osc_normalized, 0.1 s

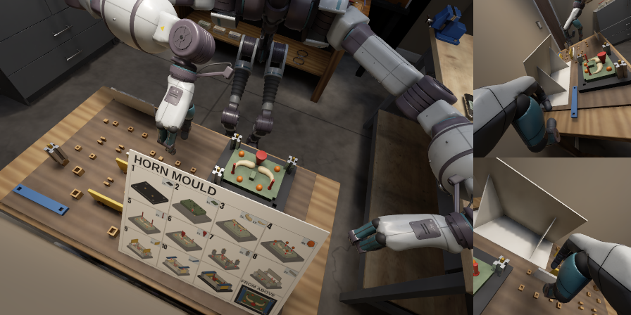R 754 -198 957, 5 -1 -100, 96 -26 5, 23, tips 22 28 153, 22 88 155, 9 54 93. L 930 301 956, 3 -13 -99, -26 96 -14, 8, tips 24 -38 133, 26 -79 135, 9 -54 93. Base. Camera 1135 -41 1494, -57 1 -82, -16 98 13

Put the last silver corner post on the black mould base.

[0.026, -0.144, 0.001, 0.000, 0.000, 0.000, 0.61, 0.000, 0.000, 0.000, 0.000, 0.000, 0.000, 0.000, 0.000, 0.000, 0.000, 0.000, 0.000, 0.000, 0.000, 0.000, 0.86, 0.000, 0.000, 0.000, 0.000, 0.000, 0.000, 0.000, 0.000, 0.000, 0.000, 0.000, 0.000]
